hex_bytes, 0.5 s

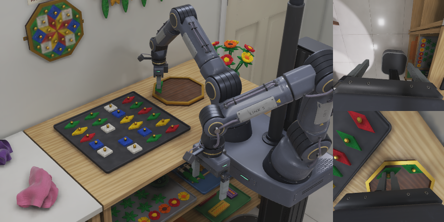R -35 1128 1938, -1 100 0, 1 0 100, 11. L 127 910 993, 0 100 0, -59 0 81, 110. Base. Camera 1189, 0 55 83, 100 0 0

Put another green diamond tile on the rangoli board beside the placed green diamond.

7FF7FE8AB7E97EE7FFEEE800800800800800800000800800800
